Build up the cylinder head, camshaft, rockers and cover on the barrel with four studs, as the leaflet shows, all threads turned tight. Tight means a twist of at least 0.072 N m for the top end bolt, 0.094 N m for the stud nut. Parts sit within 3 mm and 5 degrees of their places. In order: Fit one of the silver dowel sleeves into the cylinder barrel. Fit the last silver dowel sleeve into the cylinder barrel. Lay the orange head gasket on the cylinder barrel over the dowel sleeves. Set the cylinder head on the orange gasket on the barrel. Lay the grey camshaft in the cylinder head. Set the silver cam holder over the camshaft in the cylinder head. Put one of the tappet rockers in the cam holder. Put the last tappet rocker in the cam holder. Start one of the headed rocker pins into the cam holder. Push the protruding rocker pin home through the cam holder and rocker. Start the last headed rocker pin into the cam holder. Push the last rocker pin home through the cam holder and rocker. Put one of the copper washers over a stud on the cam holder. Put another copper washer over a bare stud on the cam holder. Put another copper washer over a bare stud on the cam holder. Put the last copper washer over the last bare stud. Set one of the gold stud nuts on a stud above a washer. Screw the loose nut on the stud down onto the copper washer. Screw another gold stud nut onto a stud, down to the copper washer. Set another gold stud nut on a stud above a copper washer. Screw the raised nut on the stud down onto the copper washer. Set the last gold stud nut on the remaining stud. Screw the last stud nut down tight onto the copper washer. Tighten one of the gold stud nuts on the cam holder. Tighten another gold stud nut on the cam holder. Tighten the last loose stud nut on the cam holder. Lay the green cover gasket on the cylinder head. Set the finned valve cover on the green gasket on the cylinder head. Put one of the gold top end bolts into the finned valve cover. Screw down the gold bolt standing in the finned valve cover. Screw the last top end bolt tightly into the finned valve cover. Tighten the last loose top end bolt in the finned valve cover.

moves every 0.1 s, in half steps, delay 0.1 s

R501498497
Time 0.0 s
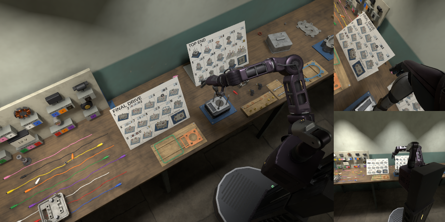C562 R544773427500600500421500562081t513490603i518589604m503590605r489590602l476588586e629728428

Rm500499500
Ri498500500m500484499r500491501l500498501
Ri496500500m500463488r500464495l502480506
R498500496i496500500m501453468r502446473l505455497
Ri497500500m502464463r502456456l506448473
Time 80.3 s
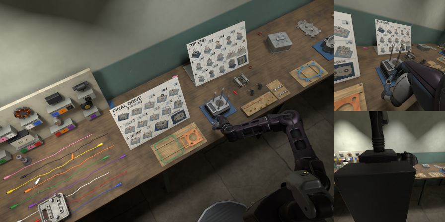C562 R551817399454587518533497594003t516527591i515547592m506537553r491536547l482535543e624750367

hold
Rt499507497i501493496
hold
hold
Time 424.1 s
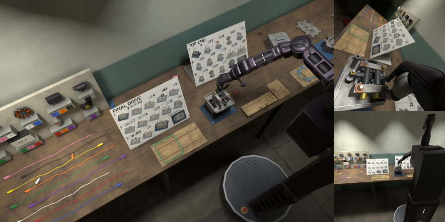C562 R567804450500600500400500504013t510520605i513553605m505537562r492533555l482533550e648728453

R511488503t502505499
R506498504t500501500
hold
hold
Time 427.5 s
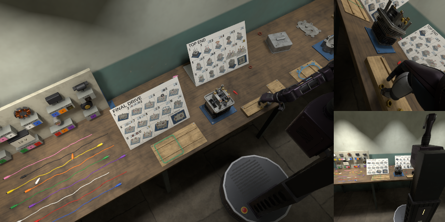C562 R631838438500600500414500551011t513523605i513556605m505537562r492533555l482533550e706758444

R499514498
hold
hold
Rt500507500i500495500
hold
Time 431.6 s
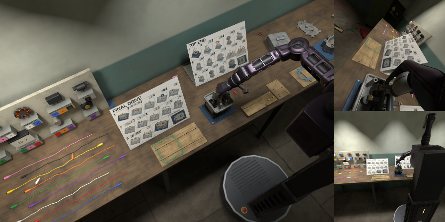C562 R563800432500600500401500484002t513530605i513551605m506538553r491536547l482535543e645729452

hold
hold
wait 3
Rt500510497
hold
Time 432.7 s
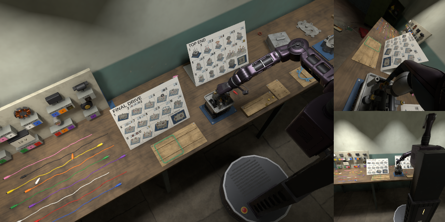C562 R563801432500600500401500487002t512530605i513551605m506538553r491536547l482535543e645730452

R501508497500526500500
R501504497501522502500
R500502496
hold
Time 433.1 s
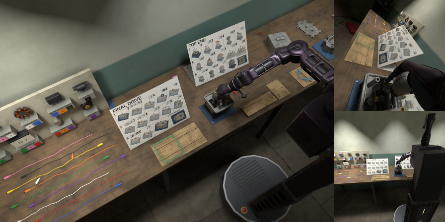C562 R563803431499600499400499504002t512530605i513551606m506538553r491536547l482535543e646734452

hold
Rt501508498i501492498
Rt500503499i500497499
Rt500499500i500501500
Rt500497500i500503500
Rt500496500i500504500
hold
Rt501497500i499500500m500499502r500500501l500500501
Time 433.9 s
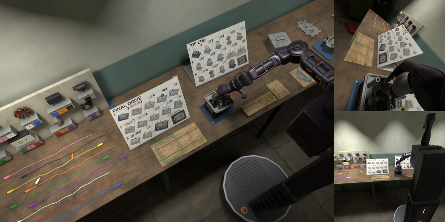C562 R563803431499600500400499504008t512526605i513554606m506538553r491536547l482535543e646734452

Ri500499500m500500505r500497503l500499503
R498500496m500499504r500499505l501498504
R498500483501500497500t500500499m500499506r500499503l501499504
R498502474m500500503r500500502l500500503
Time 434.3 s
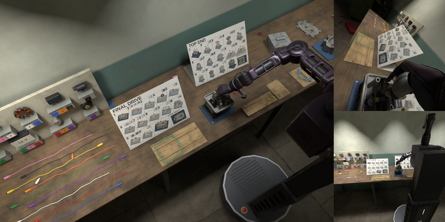C562 R563803431499600500400499504009t513524605i513554606m506537557r492534551l482533546e646734452

R509500487m499501503r500500502l500500502
R520500508m499500502
R513500529m500500502r500500502l500500501
R499500538r500500502l500500501
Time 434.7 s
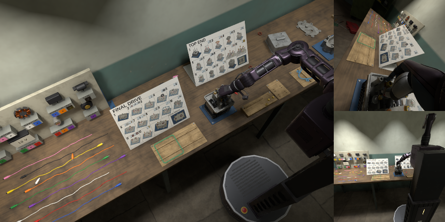C562 R565803430500600500400500504010t513525604i513556606m505537561r492534553l482533548e647735452

R483500533i499496499m500500501
R471500510i500495499e472490490
R472500481i500499499r500500501
R484498459l501500501
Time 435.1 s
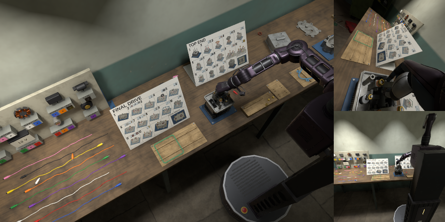C562 R562803435500600500400500504008t513525604i513553605m505537562r492534555l482533549e645733452

R503498458
R518498466500500500500t506504500
R525500487t506507500
R526500511t502502500
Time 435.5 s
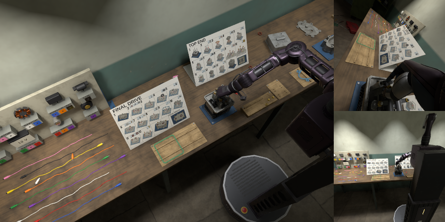C562 R563803428500600500400500504009t512524604i513553605m505537562r492534556l482533550e644734451

R514500531
R498500539t499499500
R482502534i499496500
R471500510
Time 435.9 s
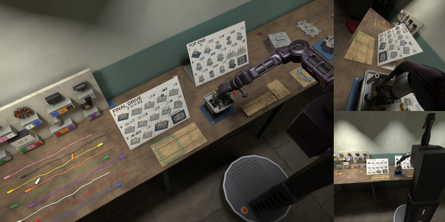C562 R564803434501600500400501504009t513525604i513556605m505537562r492534556l483533550e647733453

R474498480
R486498460e479502490
R504500460e495498498
R517500467t506503500e509502504
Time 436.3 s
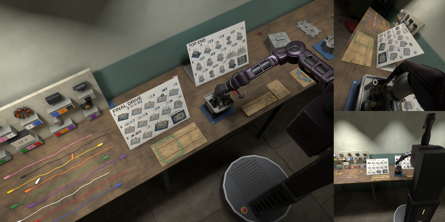C562 R561803431501600500400501504013t507520605i513554606m505537562r492534556l483533550e643733451

R525498487t506506500
R526498511t502502500
R514500531t500501500
R499500541
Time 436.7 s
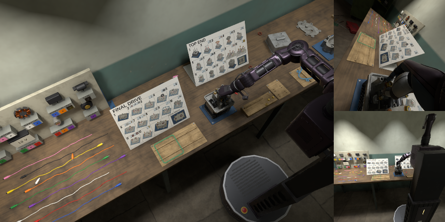C562 R565803430500600500400500503009t513525605i513556606m505537562r492534556l483533550e646733452

R483502533
R471502508i500496499
R473500478i500499500
R485498458
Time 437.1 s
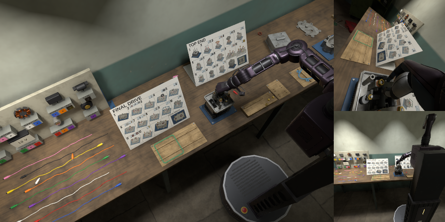C562 R561804435501600500400501504007t513525605i513553605m505537562r492534556l483533550e644733451

R504498460t501500500
R518498466
R525498487t507506499
R525500510t502502500e523492511
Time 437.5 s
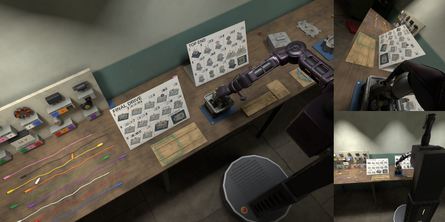C562 R563803428500600500400500504009t512524605i513553606m505537562r492534556l483533550e643734451

R514502531
R499500541t499500500
R482502534t499500500
R471500510i500496499
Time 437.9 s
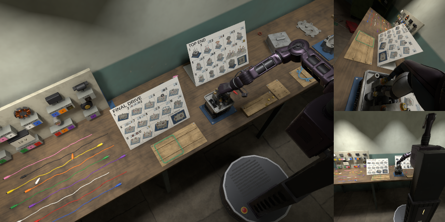C562 R564803435501600500400501504009t513525605i513555606m505537562r492534556l483533550e647732452

R474500480i500499499
R485498458
R503498458
R518500464t507503500
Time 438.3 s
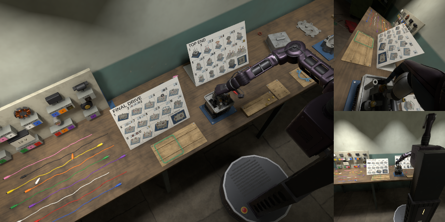C562 R561804431501600500400501504012t506521605i513553605m505537562r492534556l483533550e642733451

R525498487t507505499
R526500511t502502499e524488512
R514500531e515486508
R499500541t499499500e504488503
